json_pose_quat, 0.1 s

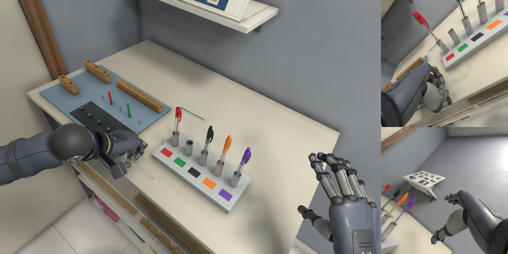R 541 -253 180, 67 61 -42, 31 28 91, 96, tips 15 -12 123, 21 106 124, 4 106 125, -13 107 122, -28 104 102. L 430 136 9, 7 1 -100, -100 -3 -7, 8, tips 18 -30 107, 18 -63 108, 6 -43 74, -10 -40 66, -22 -39 59. Base. Camera 214 -182 553, 58 38 -72, 61 -79 8
{"right": {"position": [0.541, -0.253, 0.180], "rotation": [0.218, 0.343, 0.771, 0.490], "gripper": 0.096, "thumb": [0.015, -0.012, 0.123], "index": [0.021, 0.106, 0.124], "middle": [0.004, 0.106, 0.125], "ring": [-0.013, 0.107, 0.122], "little": [-0.028, 0.104, 0.102]}, "left": {"position": [0.430, 0.136, 0.009], "rotation": [0.026, -0.716, 0.697, -0.022], "gripper": 0.008, "thumb": [0.018, -0.030, 0.107], "index": [0.018, -0.063, 0.108], "middle": [0.006, -0.043, 0.074], "ring": [-0.010, -0.040, 0.066], "little": [-0.022, -0.039, 0.059]}, "base": [0.000, 0.000, 0.000]}

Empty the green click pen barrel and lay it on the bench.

{"right": {"position": [0.541, -0.253, 0.181]}, "left": {"position": [0.429, 0.135, 0.000], "rotation": [0.025, -0.716, 0.698, -0.022], "ring": [-0.010, -0.040, 0.067], "little": [-0.021, -0.039, 0.059]}}
